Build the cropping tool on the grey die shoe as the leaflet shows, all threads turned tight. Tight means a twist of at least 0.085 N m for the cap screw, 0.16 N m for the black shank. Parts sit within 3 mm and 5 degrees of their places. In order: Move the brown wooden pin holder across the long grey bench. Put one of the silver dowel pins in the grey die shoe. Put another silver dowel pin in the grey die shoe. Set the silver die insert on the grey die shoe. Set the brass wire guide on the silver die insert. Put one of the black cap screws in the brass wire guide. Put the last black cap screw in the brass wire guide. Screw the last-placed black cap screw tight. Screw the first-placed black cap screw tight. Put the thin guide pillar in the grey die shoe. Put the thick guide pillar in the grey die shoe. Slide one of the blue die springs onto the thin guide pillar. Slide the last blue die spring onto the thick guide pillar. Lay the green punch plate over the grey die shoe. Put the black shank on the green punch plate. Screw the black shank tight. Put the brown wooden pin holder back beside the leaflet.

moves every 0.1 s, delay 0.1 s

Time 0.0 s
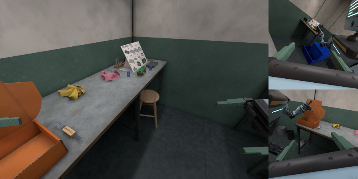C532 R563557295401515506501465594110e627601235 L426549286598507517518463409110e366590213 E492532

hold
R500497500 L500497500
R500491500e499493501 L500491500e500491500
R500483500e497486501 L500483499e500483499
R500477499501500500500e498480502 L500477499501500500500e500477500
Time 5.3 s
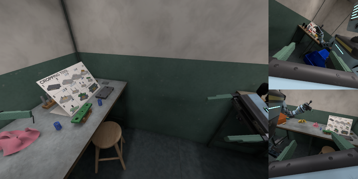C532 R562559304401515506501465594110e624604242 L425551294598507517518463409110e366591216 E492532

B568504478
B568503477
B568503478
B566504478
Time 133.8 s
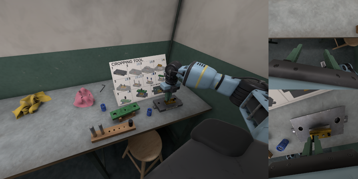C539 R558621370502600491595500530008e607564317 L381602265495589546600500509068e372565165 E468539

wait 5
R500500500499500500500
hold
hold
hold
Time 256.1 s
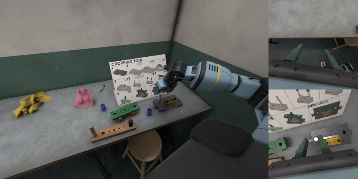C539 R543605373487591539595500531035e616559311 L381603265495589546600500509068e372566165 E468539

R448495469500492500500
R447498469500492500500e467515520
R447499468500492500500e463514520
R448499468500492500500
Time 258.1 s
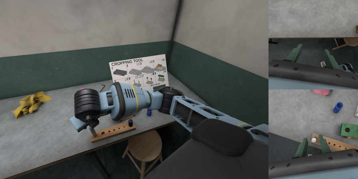C539 R450607320469591529569500573035e537578326 L381603265495589546600500509068e372566165 E468539

R500517500
R500523500500500499500
R500525500
R499523500
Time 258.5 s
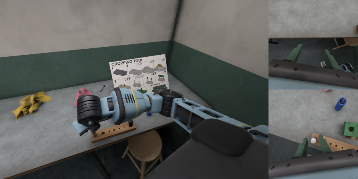C539 R450616320470591529569500573035e538582325 L381603265495589546600500509068e372566165 E468539

R500520500
R500513500
R501508500
R500504500
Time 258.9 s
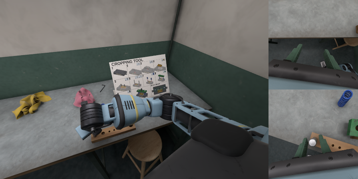C539 R450622320470591529569500573035e539585324 L381603265495589546600500509068e372566165 E468539

hold
hold
R500500500500500500465
hold
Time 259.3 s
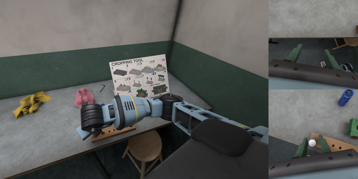C539 R450623320470591529569500573035e539585323 L381603265495589546600500509068e372566165 E468539

hold
hold
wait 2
R500487500
R503474501
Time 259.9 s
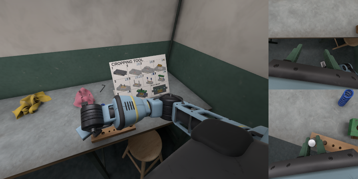C539 R450622320470591529569500573018e539584324 L381603265495589546600500509068e372566165 E468539

R512460504500502500500
R526456508499505499500
R542467513498509498500
R556485517497512498500
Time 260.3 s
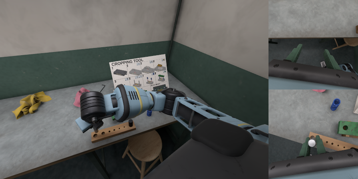C539 R458606322472591529572500569018e545577328 L381603265495588546600500509068e372565165 E468539

R562496518497513498500e554492509
R563499519497513498500e558483508
R563500520497514497500e559484503
R562500520497514497500e559489496
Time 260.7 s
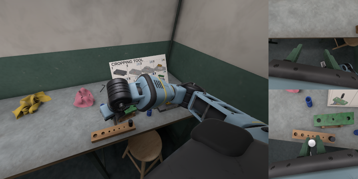C539 R481604328479593530583501556018e563574330 L381603265495588546600500509068e372565164 E468539

R562500522498514498500e560489491
R561500524498513498500e559487487
R559500527499513498500e556485483
R558498530500514499500e553482479
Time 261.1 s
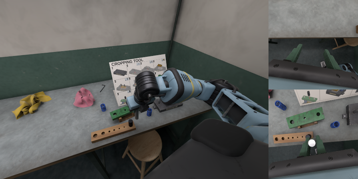C539 R511603338488595530593500536018e595567324 L381602265495589546600500509068e372565164 E468539

R556500532501514499500e548481477
R555500535502513499500e541483476
R553499537502513499500
R551499538502513500500
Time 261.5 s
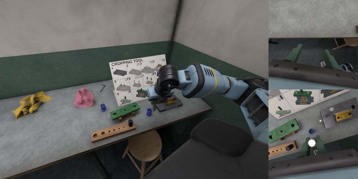C539 R536604352496594533599499516018e613560313 L381603265495588546600500509068e372566165 E468539

R550498540503513500500
R549498541504513500500
R549499542504514500500
R549501542504513500500
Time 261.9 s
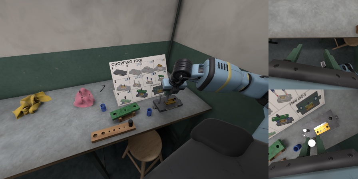C539 R558603369503593537600499496018e621554306 L381603265495589546600500509068e372566165 E468539

R544511538504512500500
R536523531503510500500
R522528519502506499500
R509525508
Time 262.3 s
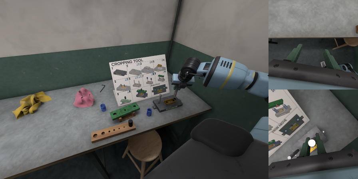C539 R577610384509591540598499479018e622554305 L381603265495589546600500509068e372566165 E468539

R501515501
R499505499
hold
hold
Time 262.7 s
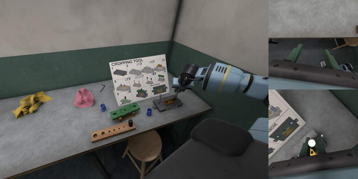C539 R578615385510591541598499479018e622555305 L381603265495589546600500509068e372566165 E468539

hold
R499502500
R499504499
R500505499
R500505500
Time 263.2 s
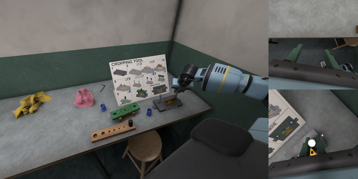C539 R578617385510591541598499479018e622555305 L381603265495589546600500509068e372566165 E468539

R500505500
R500505499
R500506500
R500505500
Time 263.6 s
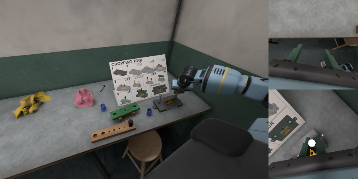C539 R578619385510591541598499479018e622556305 L381603265495589546600500509068e372566165 E468539

R499505500
R499505500
R500505500
R500505500500500501500
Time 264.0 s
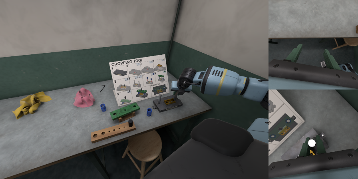C539 R578621385510591541598498479018e621557306 L381603265495589546600500509068e372566165 E468539

hold
hold
hold
R500500500
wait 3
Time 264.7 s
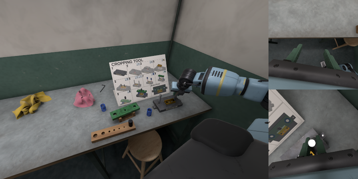C539 R578622385510591541598499479018e622557306 L381603265495589546600500509068e372566165 E468539

R500499500
hold
hold
hold
R500500500500500500515
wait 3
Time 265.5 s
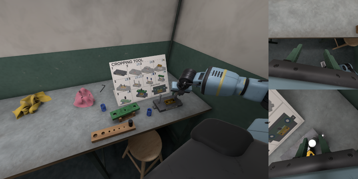C539 R578622385510591541598499479033e622557306 L381603265495589546600500509068e372566165 E468539

hold
hold
hold
R500489500
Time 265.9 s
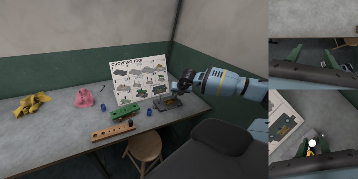C539 R578622385510591541598499479033e622557306 L381603265495589546600500509068e372566165 E468539

R499476500500500500517
R495460499
R487454498500498500500
R468469495500494500500
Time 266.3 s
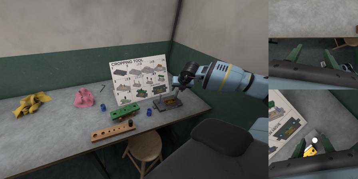C539 R575607384509591541598500480050e622554306 L381603265495589546600500509068e372566165 E468539

R448491492500490500500
R438503491500488500500
R437505491501488500500
R437506491501489500500
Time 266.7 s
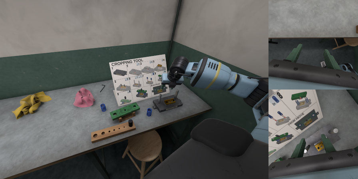C539 R550606381502591542600499497050e612563314 L381603265495589546600500509068e372566165 E468539

R438506490500489500500e463518521
R438506490500488500500e461515520
R437505491500488500500e459515518
R436506490500488500500
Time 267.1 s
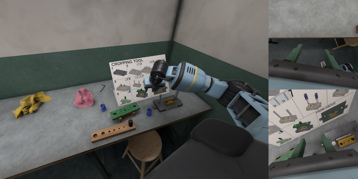C539 R526608378496591542599499512050e599568321 L381603265495589546600500509068e372565165 E468539

R437505490501488501500
R438506489500488501500
R438505490500488500500
R437506490500488500500
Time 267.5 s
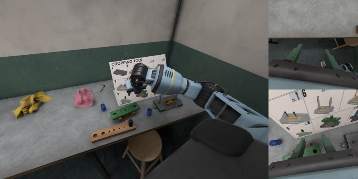C539 R495611374487591540595499532050e574575329 L381603265495589546600501509068e372566165 E468539

R437505490501488501500
R437506489501488501500
R438505489500488500500
R439506489500489500500
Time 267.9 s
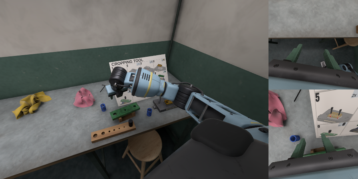C539 R468614371480590538587499548050e551576329 L381603265495589546600501509068e372566165 E468539

R444508491500490501500
R462514493500492501500
R481517497
R494513500
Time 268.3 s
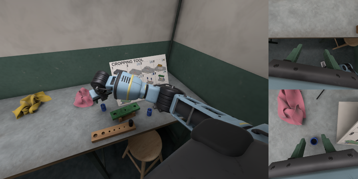C539 R450619368476590535582499558050e537577326 L381603265495589546600500509068e372566165 E468539

hold
R500500500
hold
R501501500
R504509497500499500500
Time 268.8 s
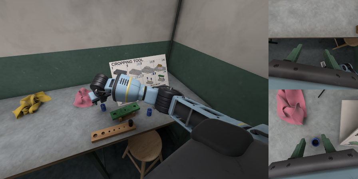C539 R450620368475590535582500558050e536577326 L381603265495589546600500509068e372566165 E468539

R506517494
R505524496500500500500
R501526499
R500522499
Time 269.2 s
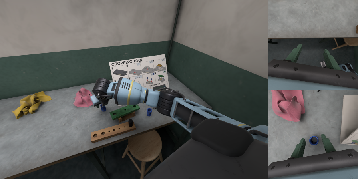C539 R451626367475590535581500558050e538581325 L381603265495589546600500509068e372566165 E468539

R500513499
R500505500
hold
hold
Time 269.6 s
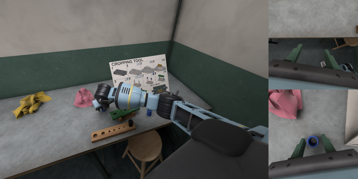C539 R452633367475590535581500558050e538583324 L381603265495589546600500509068e372566165 E468539

R500500500500500500460
R500500500500500500460
R500500500500500500460
R500500500500500500470
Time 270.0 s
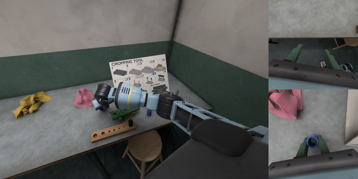C539 R452633367475590535581500558030e538583324 L381603265495589546600500509068e372566165 E468539

hold
hold
R501488500
R506476501
R524471503500502500500
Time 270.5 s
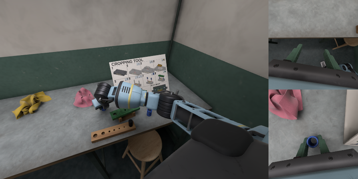C539 R453628367475590535581500558030e540581325 L381603265495589546600500509068e372566165 E468539

R543474505500503500500
R556477507500503500500
R560482508500504500500
R561484508500504500500
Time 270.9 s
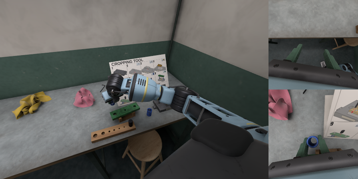C539 R474618369477590537584500554030e560579329 L381603265495588546600500509068e372565165 E468539

R561485507499504499500
R562484507499504499500e555485496
R562484507500504500500e555482493
R562484508500504500500
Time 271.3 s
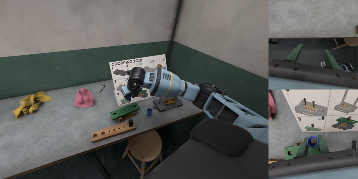C539 R501611371479590538587500549030e584574327 L381603265495588546600500509068e372566165 E468539

R561485507500504500500
R561484507500504500500
R561484507499504499500
R560484507499504499500
